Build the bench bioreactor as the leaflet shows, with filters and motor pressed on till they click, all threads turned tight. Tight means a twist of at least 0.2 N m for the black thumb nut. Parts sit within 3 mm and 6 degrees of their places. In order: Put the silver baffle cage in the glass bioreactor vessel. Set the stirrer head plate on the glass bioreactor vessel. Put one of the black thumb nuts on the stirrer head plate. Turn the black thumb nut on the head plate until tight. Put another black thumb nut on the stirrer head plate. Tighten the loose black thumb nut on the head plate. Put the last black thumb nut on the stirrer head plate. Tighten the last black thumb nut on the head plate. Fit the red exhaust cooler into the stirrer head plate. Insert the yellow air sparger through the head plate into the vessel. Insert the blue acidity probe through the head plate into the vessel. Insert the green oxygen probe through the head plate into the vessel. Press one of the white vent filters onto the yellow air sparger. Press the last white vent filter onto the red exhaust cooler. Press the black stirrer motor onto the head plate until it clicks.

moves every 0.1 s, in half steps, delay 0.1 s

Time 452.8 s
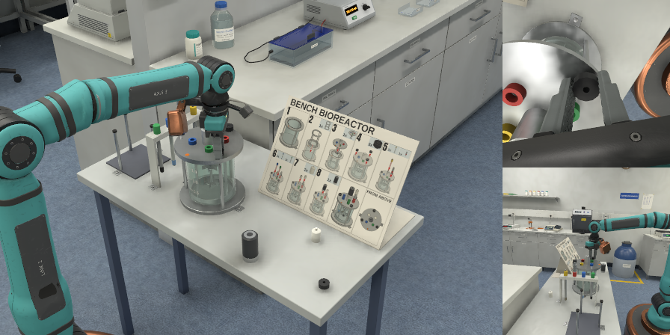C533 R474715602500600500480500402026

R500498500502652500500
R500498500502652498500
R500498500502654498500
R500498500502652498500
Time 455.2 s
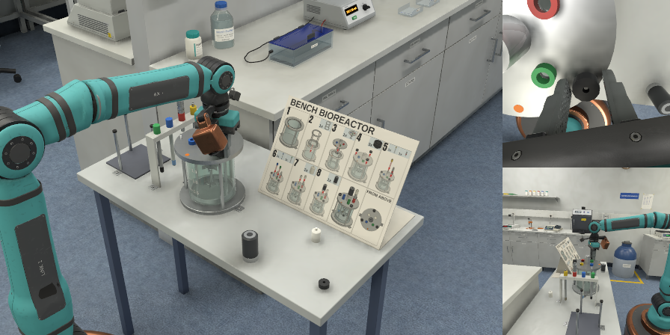C533 R474715602500600500591499459035

R500496498500416500500
R498498498500374500500
R498498498500354500500
R498498498500348500500
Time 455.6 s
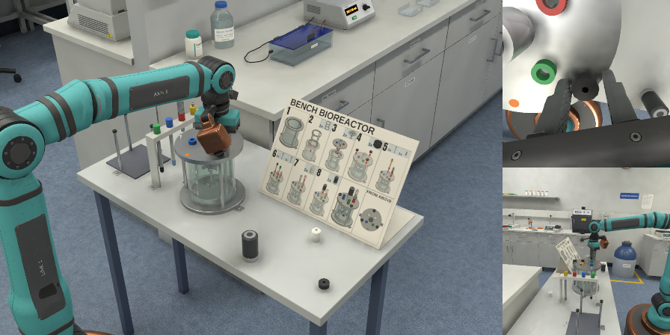C533 R474715602500600500599500484035

R498498498500348500500
R498498498500348500500
R498498498500348500500
R500498498500346500500
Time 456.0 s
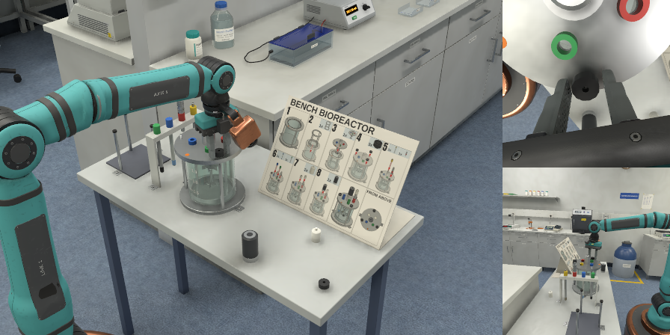C533 R474715602500600500579500562035

R500496498500346500500
R500498498500348500500
R498498498500348500500
R498498498500348500500
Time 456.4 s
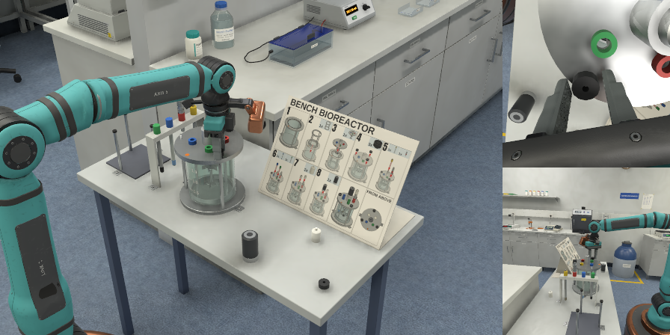C533 R474715602500600500507500600035

R498498498500346500500
R500496498500346500500
R500498498500348500500
R500498498500348500500
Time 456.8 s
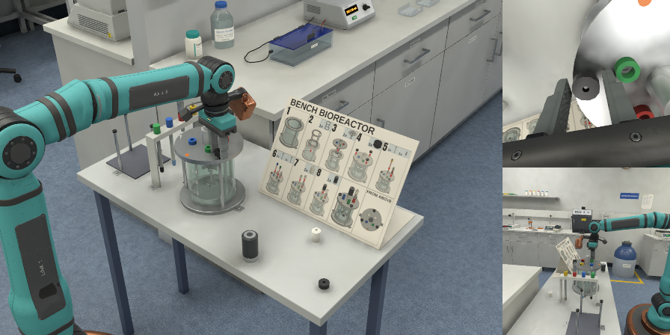C533 R474715602500600499431501572035

R500498498500348500500
R498496498500348502500
R498496498500348502500
R500498498500346502500
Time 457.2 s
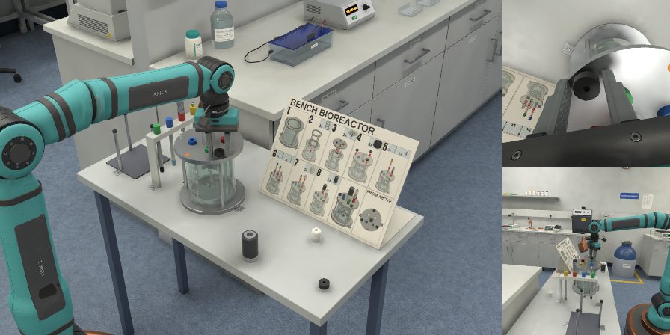C533 R474715602501600500400501498035

R500498498500346500500
R500498498498346500500
R498498498498348500500
R498498500498348500500
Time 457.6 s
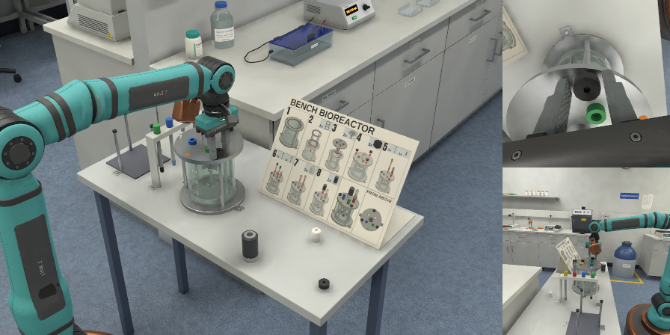C533 R474715602501600500434501425035

R498498500500356500500
R500498498500394500500
R500498498500438500500
hold
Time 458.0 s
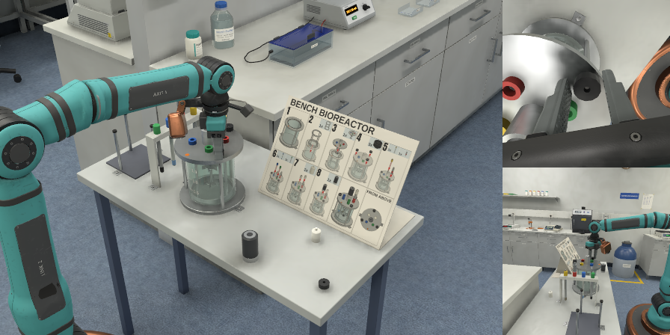C533 R474715602501600500506500400035

R498498498500492500465
R498496498
hold
hold
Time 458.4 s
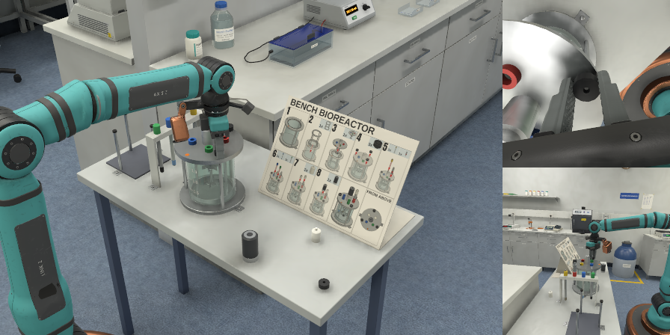C533 R474715602501600500517500402025

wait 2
R498496498500548500500
R498496498500594500500
R498496498500632500500
R498496498500646500500
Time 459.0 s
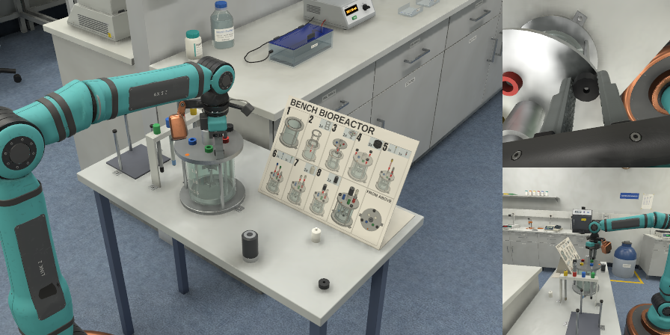C533 R474715602501600500499500400025

R498496498500650500500
R498496500502652500500
R498496500502654500500
R498496500502654500500
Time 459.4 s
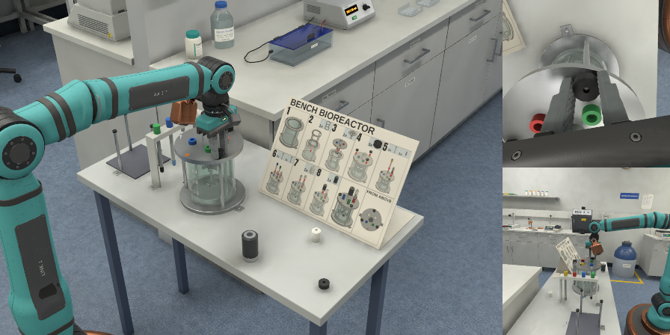C533 R474716602500600500427500431025

R498496500502654500500
R500496500502654500500
R500496500502654498500
R500496500502652498500
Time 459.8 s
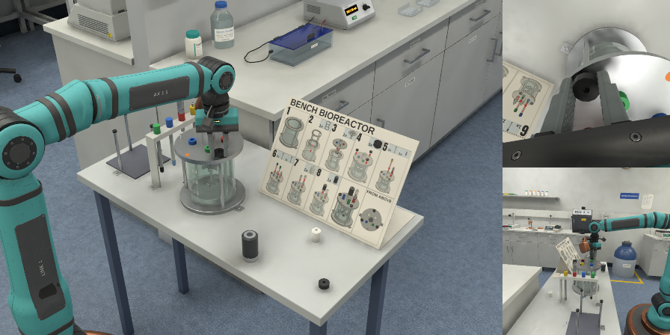C533 R474716602500600499400500508025

R500496500502652498500
R500496500502652498500
R500496500502654498500
R500496500502654498500
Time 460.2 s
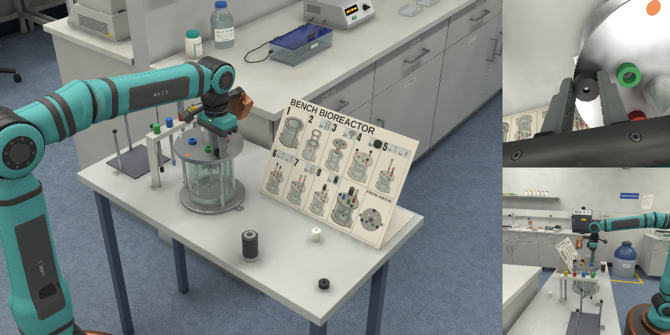C533 R473716602500600500439500579025

R500496500500654498500
R502496500500654498500
R502496500500652498500
R502496498500652498500
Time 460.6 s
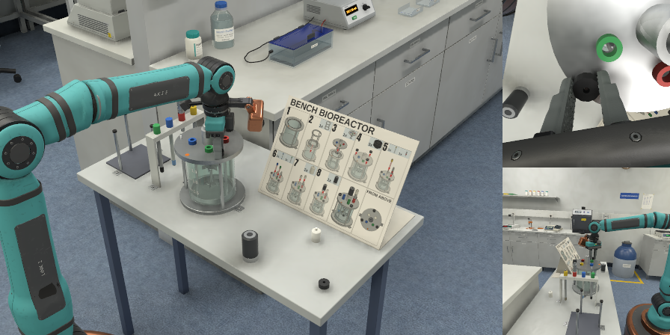C533 R473716602500600500517500598025

R502496498500652498500
R502496498500654498500
R500496498500654498500
R500496498500654498500
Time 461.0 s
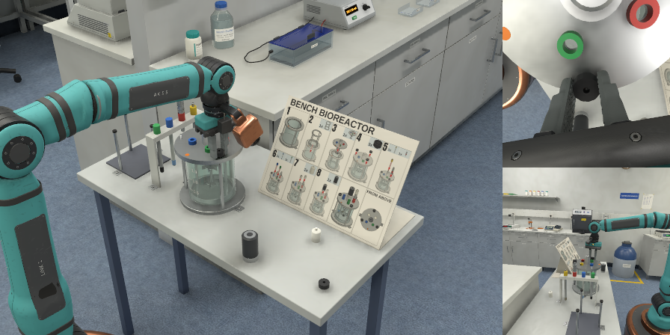C533 R474716602500600500584500554025

R500496498500654498500
R500496498500646498510
R500496498500606498500
R500498498500562500500
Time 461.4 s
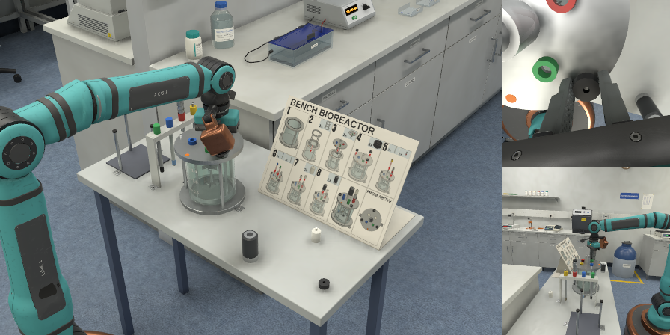C533 R474716602500600500596500473035

R500500498500524500500
R500500498500500500500
R498498498500454500500
R498496498500408500500
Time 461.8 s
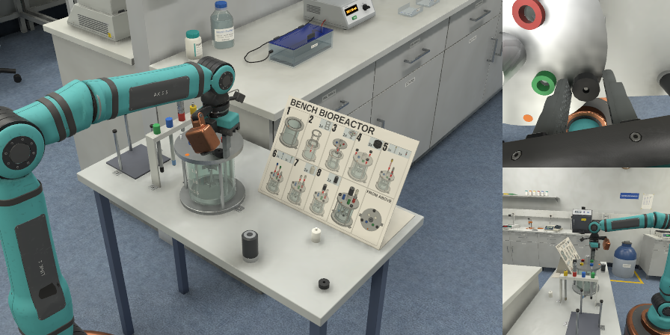C533 R474716602500600500586500449035

R498496498500372500500
R500498498500354500500
R500498498500350500500
R500498498498348500500
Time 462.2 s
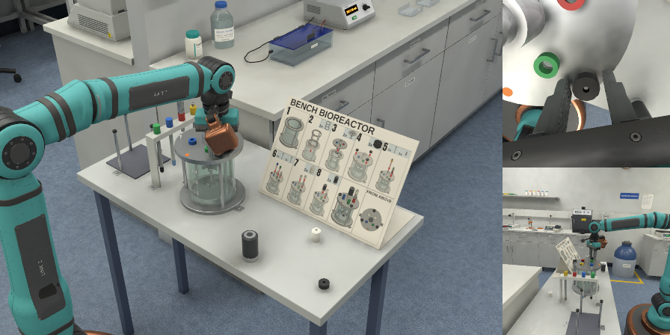C533 R474715602500600500600500503035

R498498498500348500500
R498498498500346498500
R498498498500346500500
R498498498500346500500
